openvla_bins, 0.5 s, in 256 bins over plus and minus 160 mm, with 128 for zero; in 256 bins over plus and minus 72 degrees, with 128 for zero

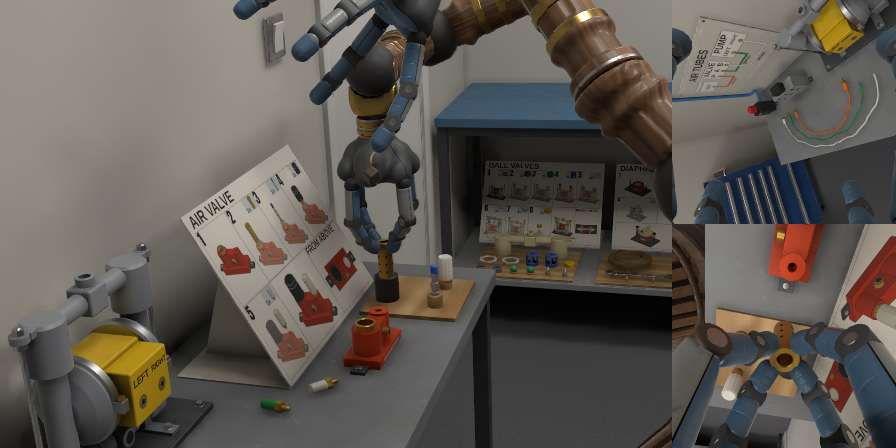R 79 27 1619, 8 94 33, -61 -21 76, 22, tips 0 -20 178, 21 0 178, 0 21 179, -21 0 178. L -25 -174 1131, -71 71 -2, 6 8 100, 195, tips 0 110 179, 110 0 179, 0 -110 179, -110 0 179. Camera 705, -7 -94 -32

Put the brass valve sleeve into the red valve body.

103 160 49 128 128 128 9 128 128 128 128 128 128 128 128 128 127 129 129 128 128 128 128 128 128 255 128 128 128 128 128 128 128 128 128 128 128 128
